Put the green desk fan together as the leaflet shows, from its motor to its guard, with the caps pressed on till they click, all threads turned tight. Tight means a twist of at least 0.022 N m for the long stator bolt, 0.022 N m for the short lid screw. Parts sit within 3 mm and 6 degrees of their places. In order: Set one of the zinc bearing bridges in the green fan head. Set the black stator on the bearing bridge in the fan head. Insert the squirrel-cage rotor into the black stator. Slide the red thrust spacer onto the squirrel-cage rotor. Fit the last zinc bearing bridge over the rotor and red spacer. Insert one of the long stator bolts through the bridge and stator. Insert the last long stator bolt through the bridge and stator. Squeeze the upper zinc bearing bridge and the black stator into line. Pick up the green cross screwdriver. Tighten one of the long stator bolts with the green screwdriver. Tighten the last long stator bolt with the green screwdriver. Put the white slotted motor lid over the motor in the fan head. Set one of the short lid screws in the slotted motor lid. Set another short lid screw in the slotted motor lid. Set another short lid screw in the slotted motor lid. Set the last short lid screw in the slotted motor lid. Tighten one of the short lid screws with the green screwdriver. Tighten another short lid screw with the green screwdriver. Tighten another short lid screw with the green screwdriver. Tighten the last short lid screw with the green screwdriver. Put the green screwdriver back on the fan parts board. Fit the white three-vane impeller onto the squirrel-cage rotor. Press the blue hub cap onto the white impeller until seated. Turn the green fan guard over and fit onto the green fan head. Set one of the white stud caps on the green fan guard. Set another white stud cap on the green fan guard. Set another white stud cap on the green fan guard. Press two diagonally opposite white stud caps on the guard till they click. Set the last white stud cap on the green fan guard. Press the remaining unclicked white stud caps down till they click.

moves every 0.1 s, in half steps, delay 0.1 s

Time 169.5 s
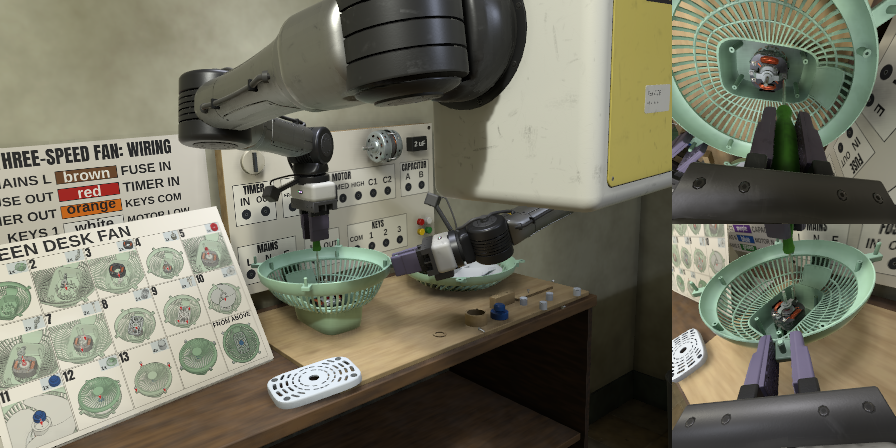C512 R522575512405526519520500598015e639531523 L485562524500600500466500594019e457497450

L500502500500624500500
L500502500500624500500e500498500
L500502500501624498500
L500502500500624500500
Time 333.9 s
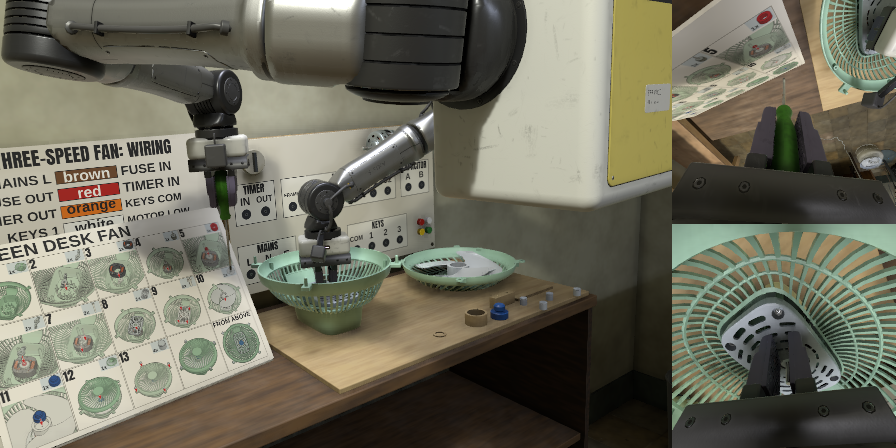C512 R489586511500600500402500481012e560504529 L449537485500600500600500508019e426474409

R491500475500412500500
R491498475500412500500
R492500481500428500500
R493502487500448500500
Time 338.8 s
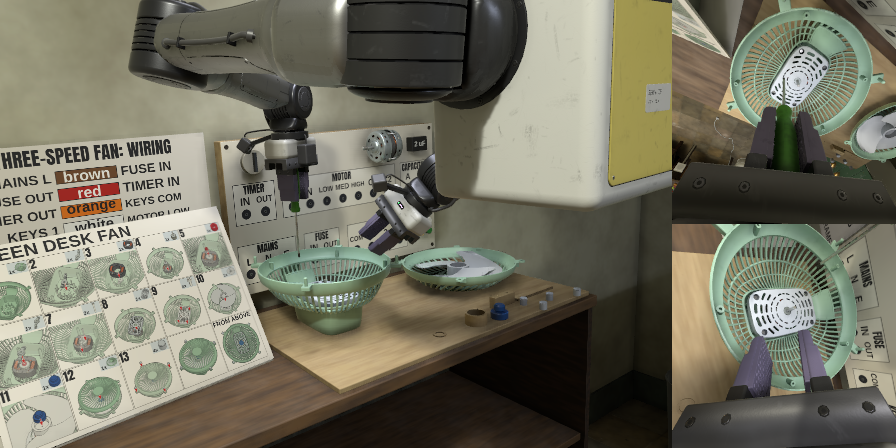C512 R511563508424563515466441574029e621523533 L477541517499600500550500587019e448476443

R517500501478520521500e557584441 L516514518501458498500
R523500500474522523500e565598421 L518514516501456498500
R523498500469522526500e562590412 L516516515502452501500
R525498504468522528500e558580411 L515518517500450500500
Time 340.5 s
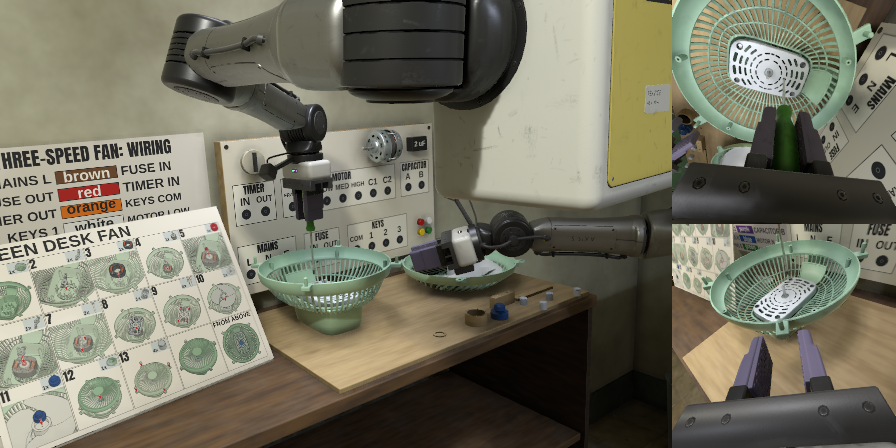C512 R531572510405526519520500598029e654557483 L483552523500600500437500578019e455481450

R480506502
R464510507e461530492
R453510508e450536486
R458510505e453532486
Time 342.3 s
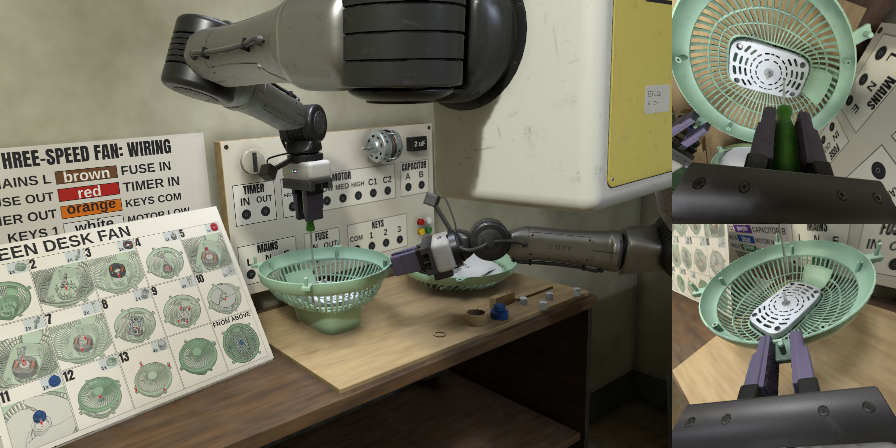C512 R522575512405526519520500598015e644564481 L482552523500600500437500578019e455481450

R533500488e527496473
R543500481
R541500484 L503502500
R523500490 L500512500500498500500
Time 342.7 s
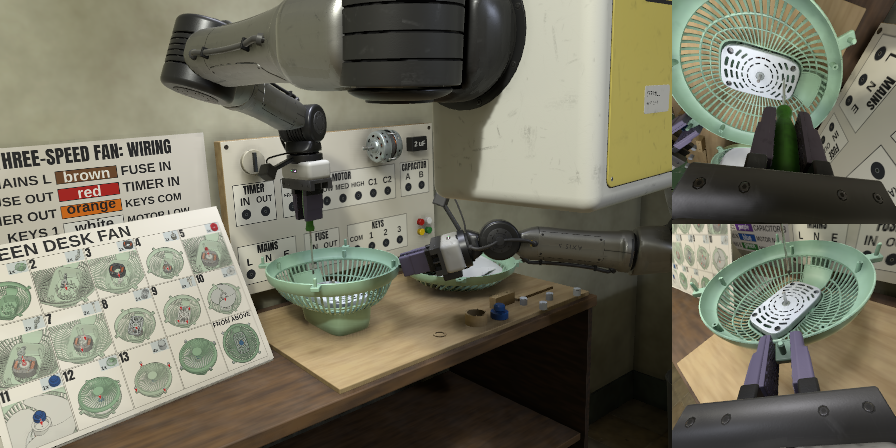C512 R528575509405526519520500598015e651563476 L483552523500600500437500578019e455481450

R508500496 L500524500
R501500498 L500536500500498500500
L500540500
L503528500
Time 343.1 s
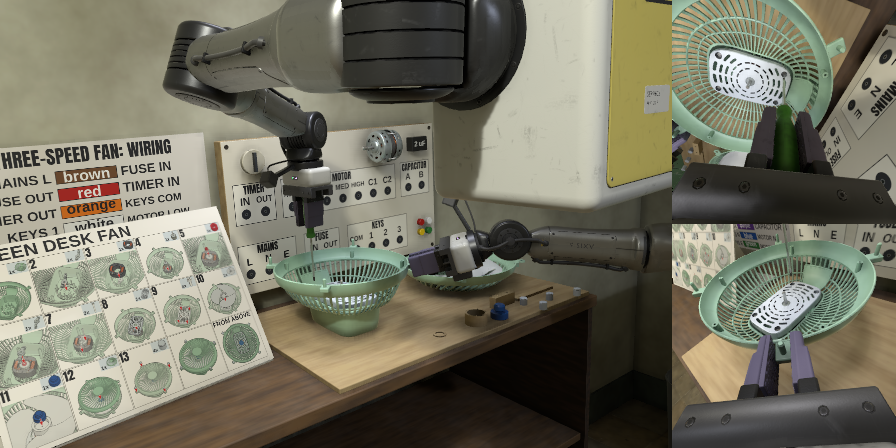C512 R530575508405526519520500598015e652562475 L482557523500600500436500577019e456485450

L501512498
L500502500
L500502500500498500500
hold
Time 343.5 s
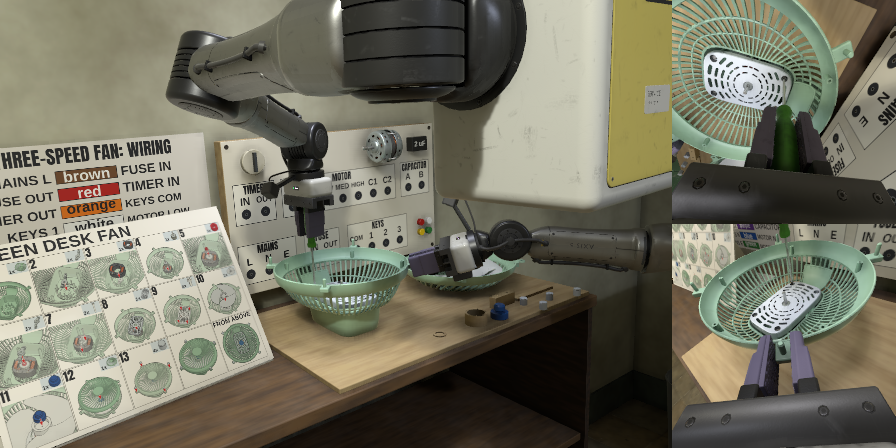C512 R530575508405526519520500598015e652562475 L482560523500600500436500577019e456486450

hold
L497500500
hold
L497504500
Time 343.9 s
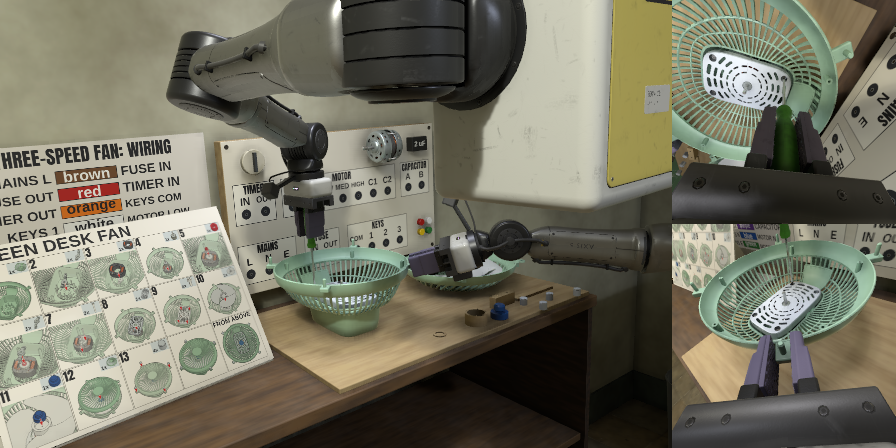C512 R530575508405526519520500598015e652562475 L482560523500600500436500577019e456487450

L500506500500508500500
L500504500500550500500e502500501
L501502498500596500500
L501502498500618500500
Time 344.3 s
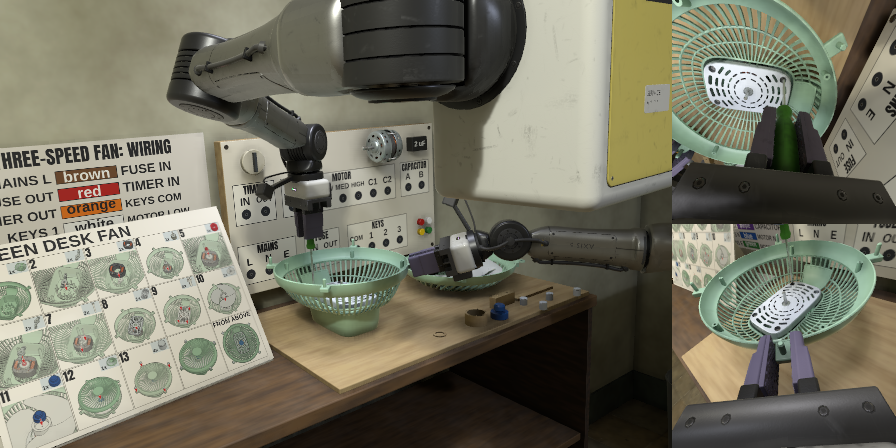C512 R530575508405526519520500598015e652562475 L482561523500600500465500594019e456487450

L501502498500622500500e497510498
L500502500500624500500
L500502500499624502500e502504501
L500502500499624502500
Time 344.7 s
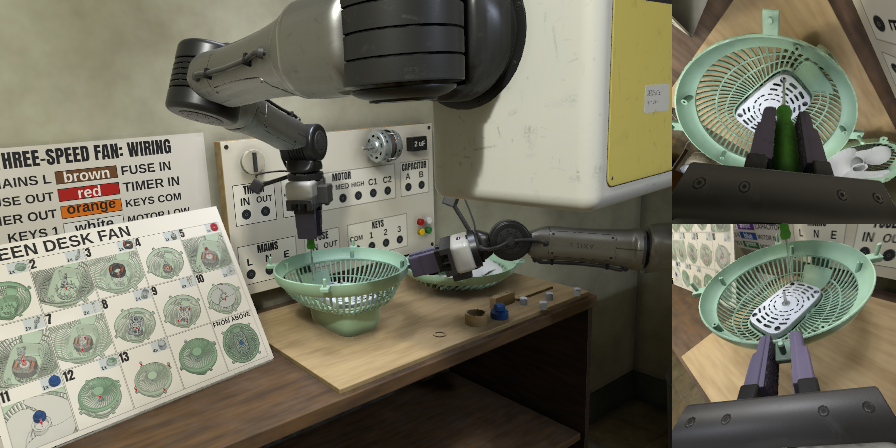C512 R530575508405526519520500598015e652562475 L482561523500600501551499586019e455489450

L500502500499624502500
L500502500499624502500e502508501
L501502498499624502500
L501502498499624502500e502502501
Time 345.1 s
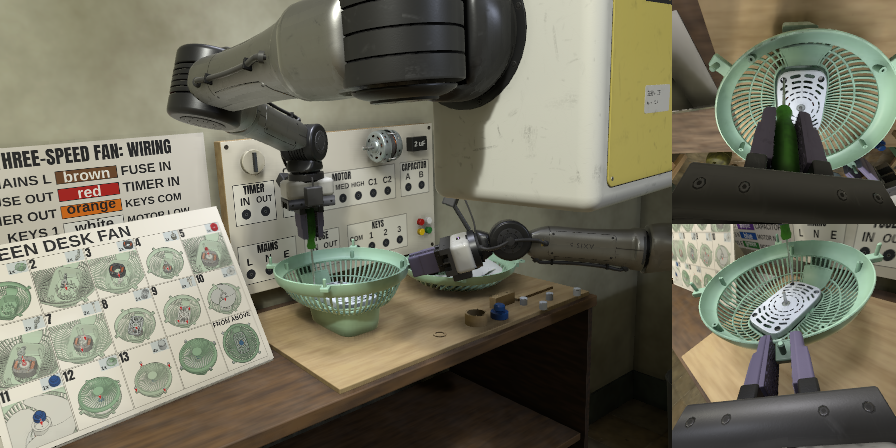C512 R530575508405526519520500598015e652562475 L482561523500600500599500514019e455490450

L500502497499624502500
L498502499499624502500e502502501
L498502499499624502500
L498502499499624502500e502504501
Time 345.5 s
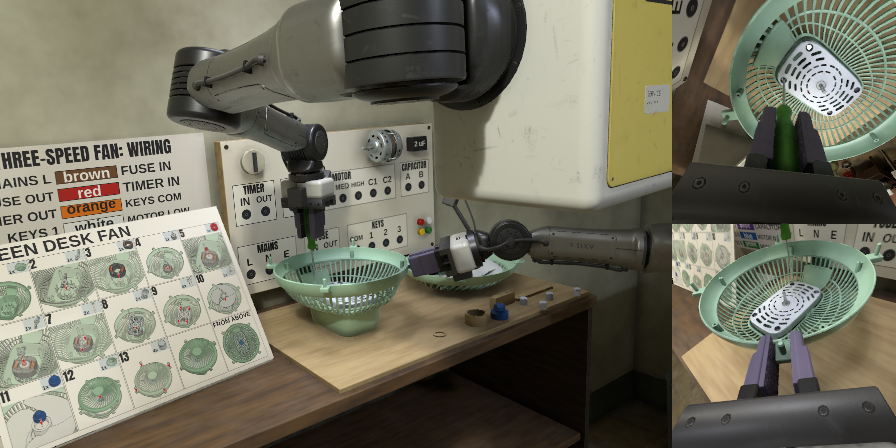C512 R530575508405526519520500598015e652562475 L483561523501600500573500432019e455491449

L498502499500624503500
L498502499502624501500e498502499
L498502499502624501500
L498502499502624501500e500496500
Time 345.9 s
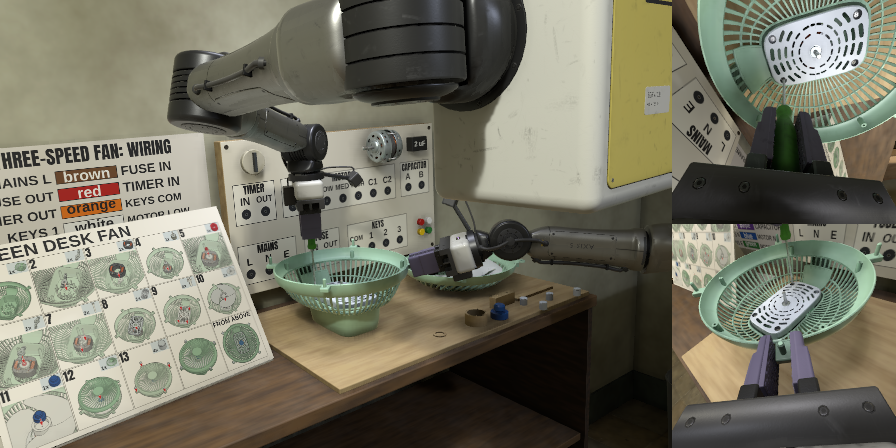C512 R530575508405526519520500598015e652562475 L483561523501600500492500400019e455492449

L498502499502624501500
L498502499502624501500
L497502500502624501500e498506499
L499502502502622501500
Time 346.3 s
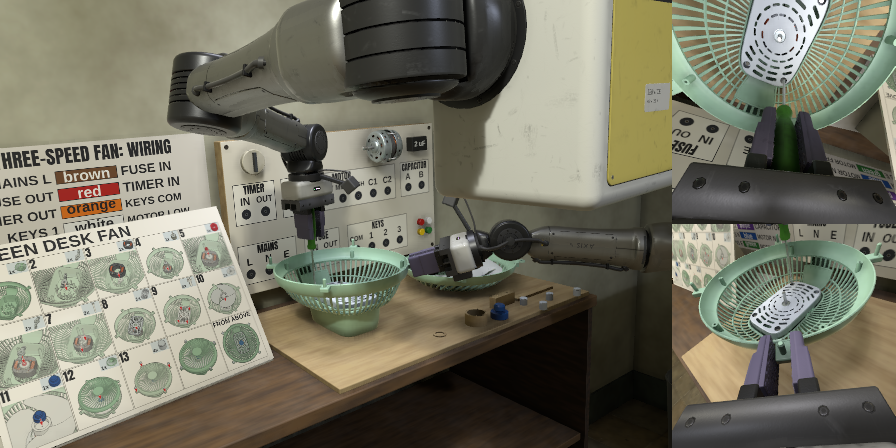C512 R530575508405526519520500598015e652562475 L482561522501600499417500444019e455493449

L499502502502614501500e502496501
L500502500503574502500
L500502500502530501500
hold
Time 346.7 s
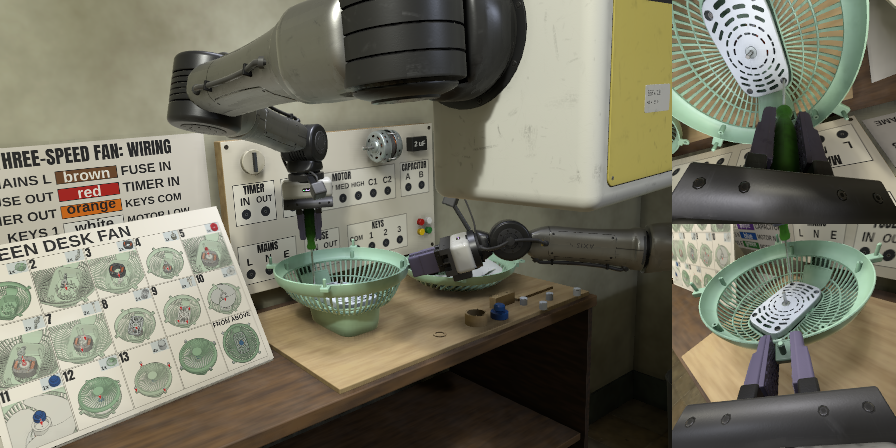C512 R530575508405526519520500598015e652562475 L482561522500600499400500495019e455492449

hold
L500498500502494501500
L500496500502480501500
L499496502502442501500
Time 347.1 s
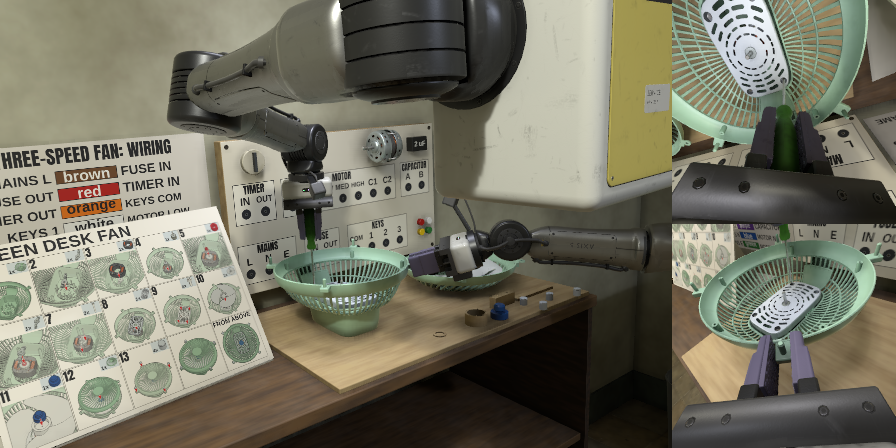C512 R530575508405526519520500598015e652562475 L482561522500600500401500490019e455492449

L502498501500402500500
L502500501500382500500e502500501
L503500500500378500500
L500498500500378500500e500494500
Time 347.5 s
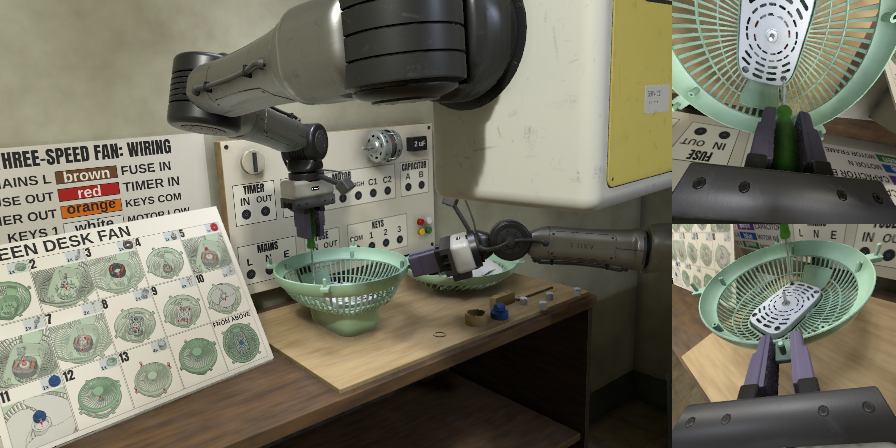C512 R530575508405526519520500598015e652562475 L482561523500600500436500423019e455492449

L500498500500378500500
L500500500500378500500e502492501
L502502501500378500500
L500500500500378500500
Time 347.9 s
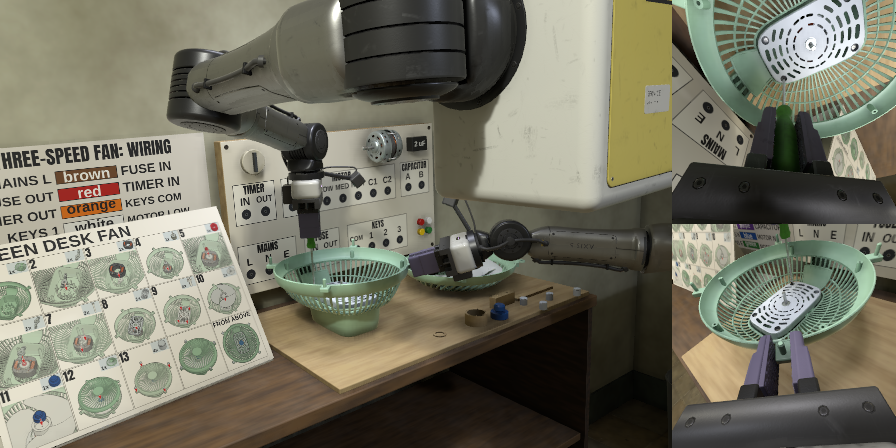C512 R530575508405526519520500598015e652562475 L482561523500600500519500402019e455491449

L500500500500378500500e502492501
L500500500500376500500
L502498501500376500500
L500500500500378500500e500498500
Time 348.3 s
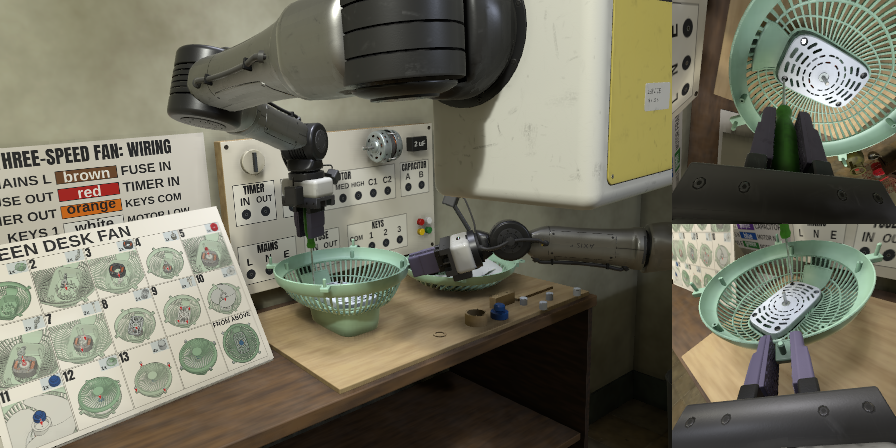C512 R530575508405526519520500598015e652562475 L482561523500600500588500453019e455491450

L498500499500378500500
L500500500500378500500e502492501
L500500500500378500500
L500500500500378500500e502492501
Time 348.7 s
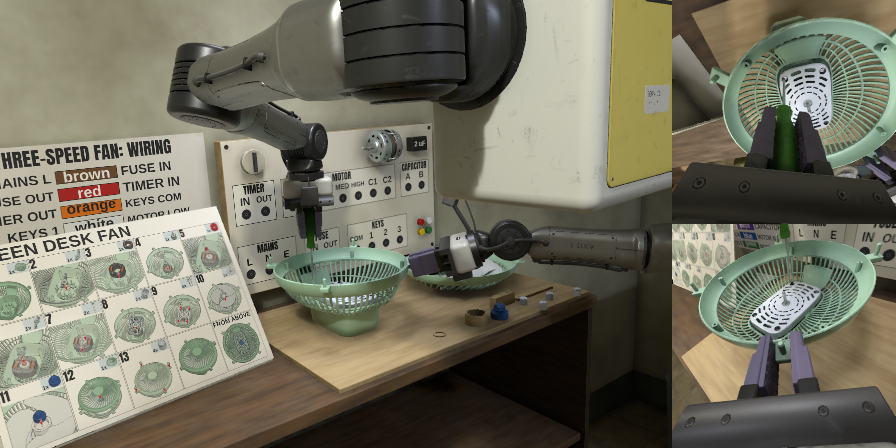C512 R530575508405526519520500598015e652562475 L482560523500600500593500537019e456489450

L501500498500376500500
L501498498500378500500e502488501
L500500500500378500500
L500500500500378500500
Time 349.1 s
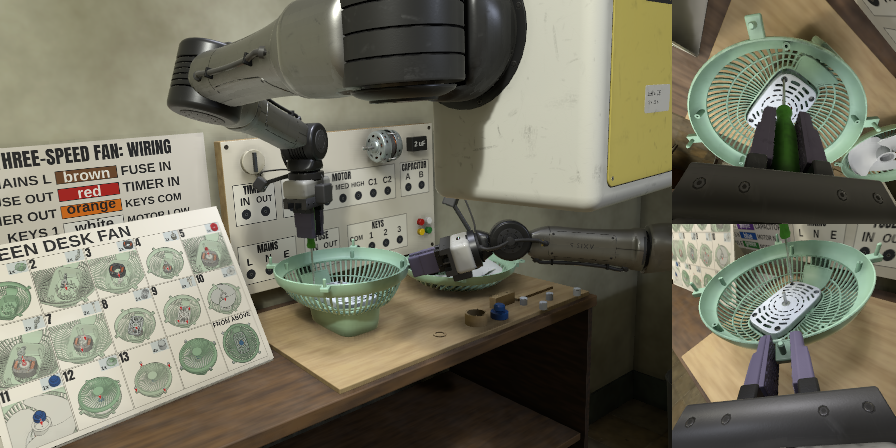C512 R530575508405526519520500598015e652562475 L482560523500600500530500595019e456488450

L500500500500378500500e502492501
L498498499502376501500
L500500500502384501500
L501504498500426500500
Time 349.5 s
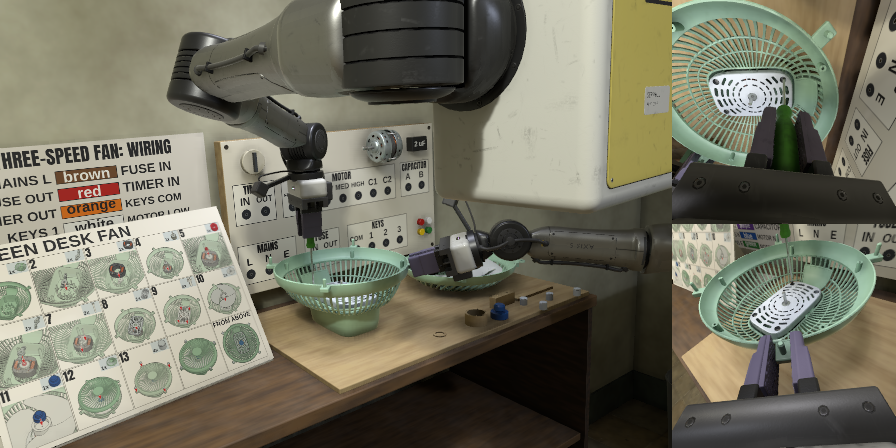C512 R530575508405526519520500598015e652562475 L482560523499600500446500584019e456487450

L501508498500480500500e503496502
L500506500500546500500
L500504500500594500500
L500504500500618500500
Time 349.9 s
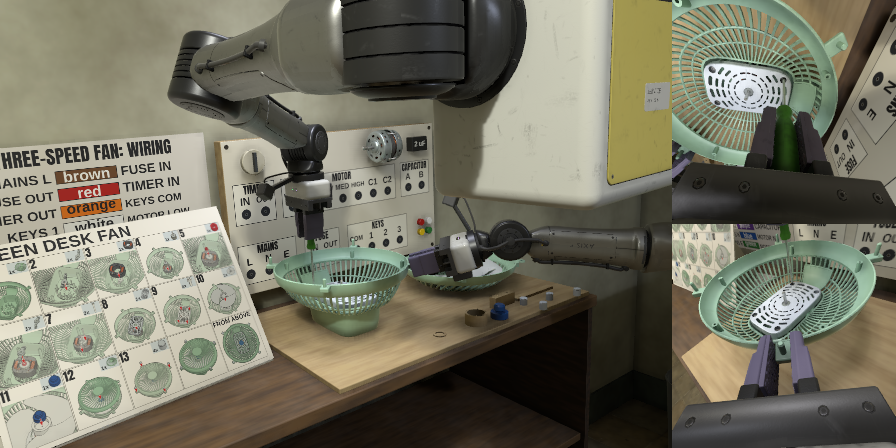C512 R530575508405526519520500598015e652562475 L482561523499600500465500594019e456487450

L500502500500624500500e497510498
L500502500500626500500
L500502500500626500500e498506499
L500502500500624500500
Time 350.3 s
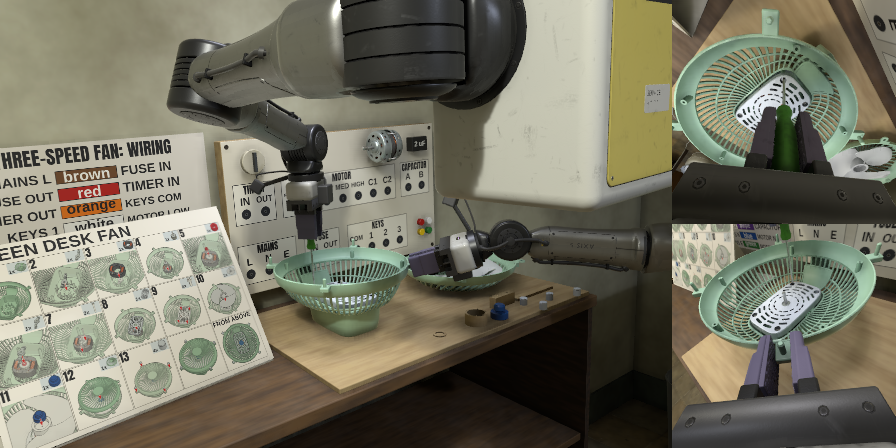C512 R530575508405526519520500598015e652562475 L482561523500600501551499586019e456489450

L500502500499624502500e502506501
L500502500499624502500
L501502498499624502500e502502501
L500502497500624500500
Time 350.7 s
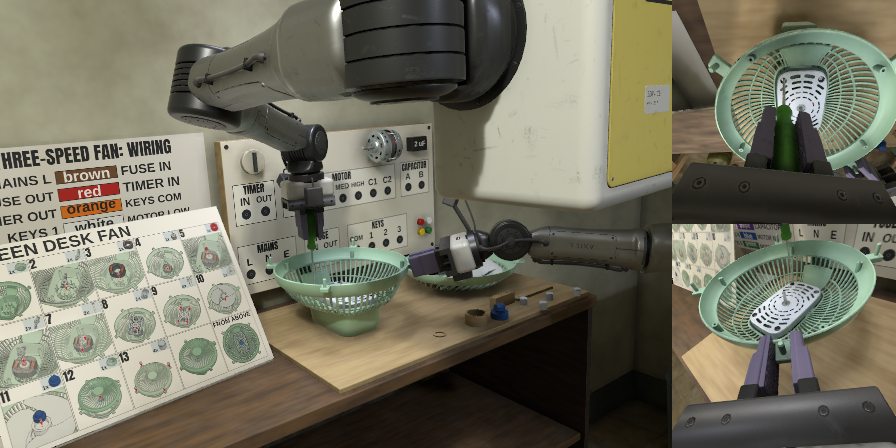C512 R530575508405526519520500598015e652562475 L482561523500600500599500514019e456490450

L500502497499624502500e502500501
L498502499499624502500
L498502499499624502500
L500502500502622501500e498504499
